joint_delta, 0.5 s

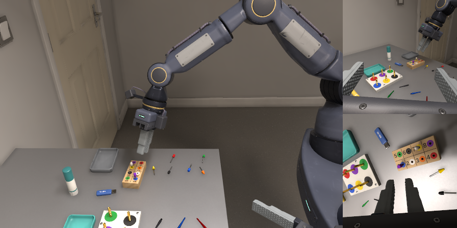R joints -13 53 -7 74 10 41 16, 623 -40 119, 22 39 -90, -22 -87 -43, 16. L joints 59 16 0 140 84 77 1, 358 270 229, 83 -55 -7, -56 -82 -12, 110. Torso joints 521. Camera 400 592 647, 18 -83 -53, -98 -18 -4

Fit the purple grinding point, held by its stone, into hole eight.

R400570425456386470488500
